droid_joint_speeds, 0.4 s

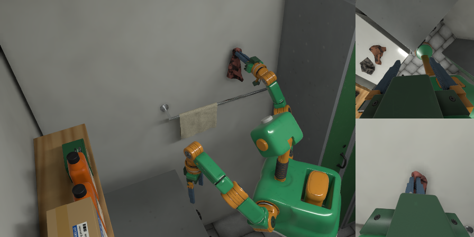R joints 141 74 -74 82 -137 70 -154, 381 -524 1489, 79 -60 10, -59 -80 -10, 5. L joints 157 19 -137 56 148 -115 23, 337 181 1278, 0 0 -100, 0 -100 0, 80. Torso joints 858. Camera -15 921 2356, 36 -67 -65, -91 -41 -9

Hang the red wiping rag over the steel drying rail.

[-0.24, 0.43, -0.04, 0.49, 0.28, 0.29, 0.05, 0.95, 0.00, 0.00, 0.00, 0.00, 0.00, 0.00, 0.00, 0.00, 0.000]
